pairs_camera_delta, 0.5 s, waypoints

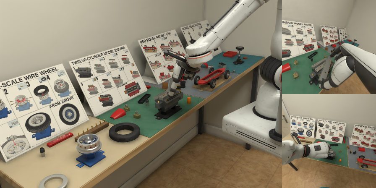R 146 -42 1324, -29 75 59, 20 -56 81, 81, tips 21 -1 177, 21 137 178, 9 64 89, -14 61 80, -31 59 72. Base. Camera 641, -5 -92 -38

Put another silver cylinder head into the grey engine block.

position x=+25 y=+16 z=+30 rotation rx=-4.1 ry=+14.4 rz=+15.0 grip=-15 thumb thumb_x=+1 thumb_y=+27 thumb_z=+1 index index_x=+1 index_y=-27 index_z=+2 middle middle_x=+0 middle_y=+0 middle_z=+0 ring ring_x=+0 ring_y=+0 ring_z=+0 little little_x=+0 little_y=+0 little_z=+0
